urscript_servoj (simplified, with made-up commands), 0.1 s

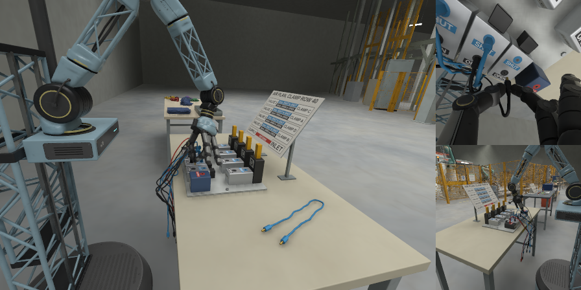R joints 3 30 10 120 -28 53 82, 529 -35 976, -29 -33 -90, 60 -80 10, 6, tips 0 -16 175, 30 108 170, 0 13 178, -30 99 175. Torso joints 553. Base. Camera 417 -839 1309, 24 92 -32, 97 -23 5
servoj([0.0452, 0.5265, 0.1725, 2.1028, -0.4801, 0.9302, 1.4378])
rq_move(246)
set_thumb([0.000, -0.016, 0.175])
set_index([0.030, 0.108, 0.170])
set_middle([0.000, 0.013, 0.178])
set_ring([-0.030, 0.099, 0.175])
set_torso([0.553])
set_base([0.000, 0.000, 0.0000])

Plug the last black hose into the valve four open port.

servoj([0.0449, 0.5272, 0.1724, 2.1021, -0.4802, 0.9312, 1.4378])
rq_move(255)
set_thumb([0.000, 0.014, 0.158])
set_middle([0.000, -0.034, 0.146])
set_ring([-0.030, 0.100, 0.175])
set_base([0.000, 0.000, 0.0003])
